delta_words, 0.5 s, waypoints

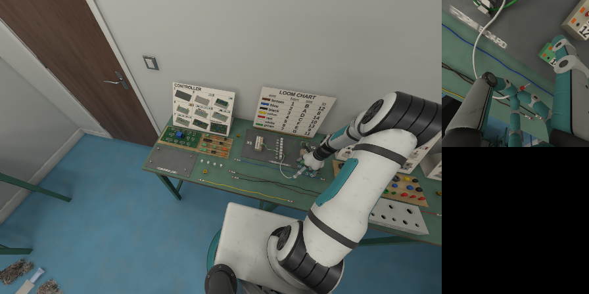R 475 842 400, -8 100 -3, 81 5 -58, 4, tips 0 -9 132, 94 -31 143, 7 9 133, -7 8 133, -94 -30 143. Base. Camera 1761, 0 83 55, 100 0 0

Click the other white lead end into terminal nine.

R right 51 down 38 away 16 tipnear 1 ccw 31 tipleft 2 close 4t500503498i500500500m497497497r503497497 B500500500
